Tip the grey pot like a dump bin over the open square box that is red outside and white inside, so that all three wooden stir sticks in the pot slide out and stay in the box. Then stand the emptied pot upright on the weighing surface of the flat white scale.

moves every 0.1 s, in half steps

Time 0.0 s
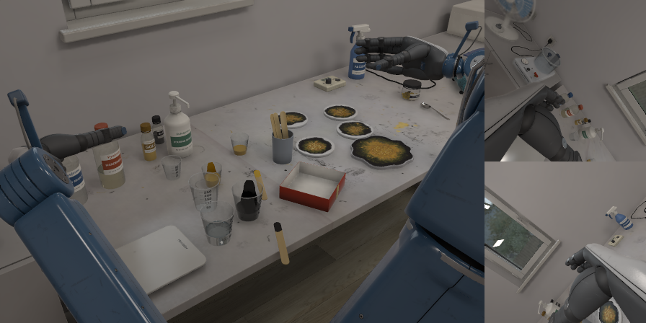C532 R584602554400505494494501600136t521485675i530648677m506649678r482650673l460647646e712635444 L423600438536522591589463474136t521515675i530352677m506351678r482350673l460353646e502636313

R501498497 L501498497
R496502501502498499500t500503501i500497501m500496500r500496500l500497501
R492506507501496497500t500507501i500493501m500493500r500493500l500495503
R478516516502490493500t500510501i500490501m500490500r500491500l500494504
R463530527504484488500t500510500i500490500m500490500r500490500l500494503
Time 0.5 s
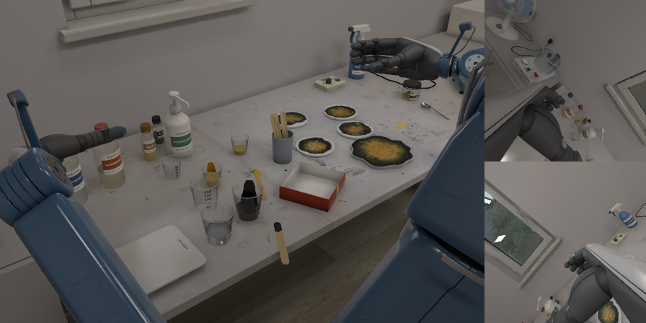C532 R580605556401508489488500599124t521494677i530638678m506640678r482641673l460640649e713633449 L423600438536522591589463474136t521515675i530352677m506351678r482350673l460353646e502636313

R449540536508480485500t500510500i500491500m500490500r500490500l501494503
R442550540509478482500t500510500i500491500m500490500r500490500
R437554540510476480500t500505500i500496500m500495500r500495500l500495502
R436558536510476478500t500504500i500496500m500496500r500496500
R435558532510476478500t500504500i500499500m500499500l500495502
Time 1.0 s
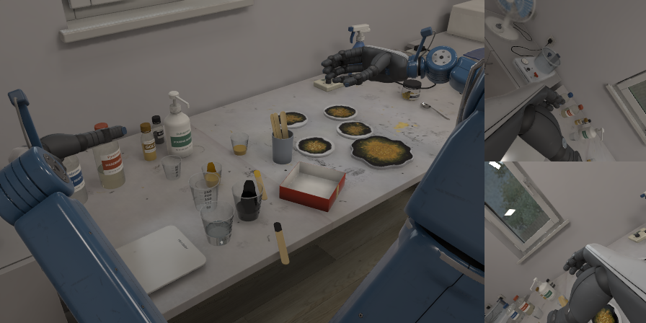C532 R564621566409525468466495594102t521505677i530628678m506629678r482629673l460633653e706628474 L423600438536522591589463474136t521515675i530352677m506351678r482350673l460353646e502636313

R435562528510476478500t500510501i500497500m500498500
R437564525510476478500t500501500i500501500m500499500
R437566521510476478500t500497500i500499500
R437568514511476477500
R439570507511476477500
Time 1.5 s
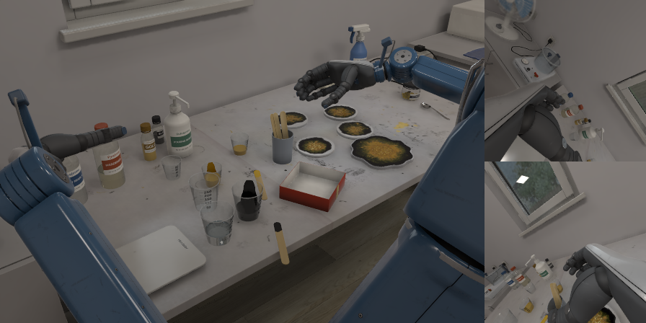C532 R548640570425544450443497582099t521506677i530627678m506628678r482628673l461630654e688625493 L423600438536522591589463474136t521515675i530352677m506351678r482350673l460353646e502636313

R445568499510478480500
R456562494509480482500
R469550489508486485500
R482532489507492489500
R491514492504496494500
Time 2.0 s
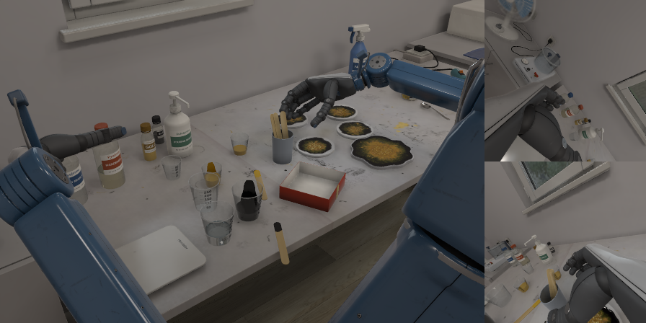C532 R540654569439555443432500573100t521506677i530627678m506628678r482628673l461630654e674624501 L423600438536522591589463474136t521515675i530352677m506351678r482350673l460353646e502636313

hold
hold
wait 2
R501498497
hold
R503496497
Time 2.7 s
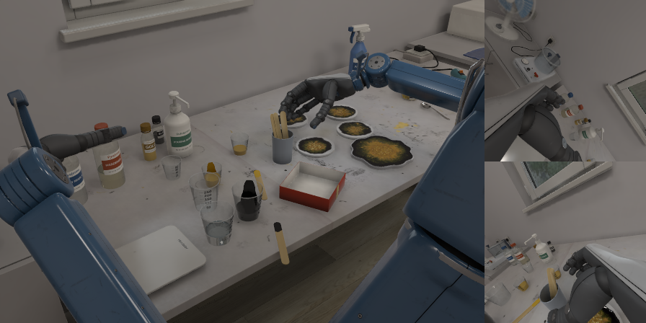C532 R539654569439556443432500573100t521506677i530627678m506628678r482628673l461630654e674624501 L423600438536522591589463474136t521515675i530352677m506351678r482350673l460353646e502636313

hold
R501496497
hold
R497500497
R488512489
R476524478t500501500i500499500m500498500r500498500l500495501
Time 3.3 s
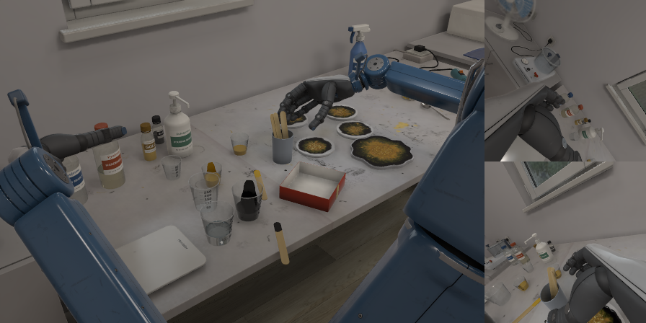C532 R538656567439556443432500573100t521506677i530627678m506628678r482628673l461630654e673624501 L423600438536522591589463474136t521515675i530352677m506351678r482350673l460353646e502636313

R463538466t500504500i500496500m500495500r500495500l500493501
R457544459m500495500r500495500
R461542460t500504500i500496500m500495500r500495500
R468532466t500503500i500496500m500496500r500496500
R479520475t500504500
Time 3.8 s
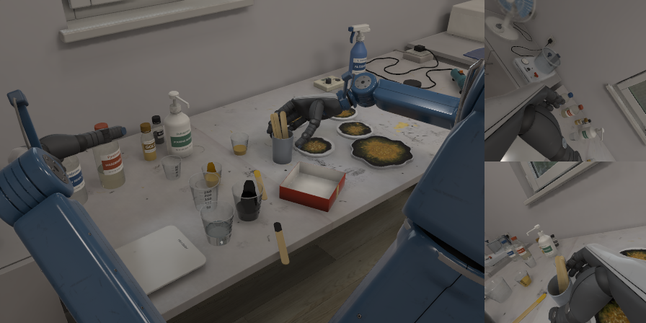C532 R528666558439555443431500573087t521511677i530620678m506620678r482621673l461623655e667630496 L423600438536522591589463474136t521515675i530352677m506351678r482350673l460353646e502636313

R486512484t500502500i500499500m500499500
Rt500508500i500496500m500497500
Rt500499500i500501500m500499500
Rt500504500i500497500m500498500r500496500l500497500
Rt500501500i500498500m500498500r500498500l500498500
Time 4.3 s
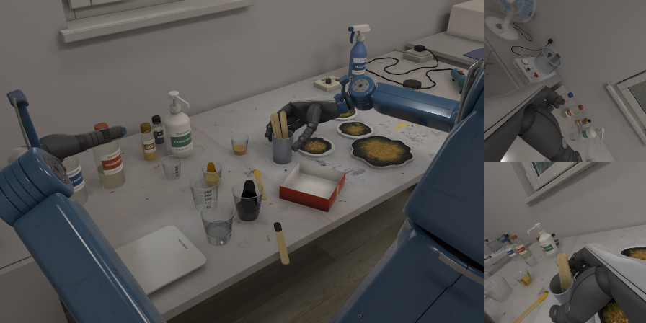C532 R527668557439556443432500573080t521516677i530618678m506618678r482618673l461621655e666631495 L423600438536522591589463474136t521515675i530352677m506351678r482350673l460353646e502636313

R501498497t500504500i500496500m500495500r500496500l500495500
Rt500504500i500495500m500495500r500495500l500495500
Rt500504500i500495500m500495500l500495500
Rt500504500i500495500m500495500r500495500l500495500
Rt500504500i500495500m500495500r500495500l500495500
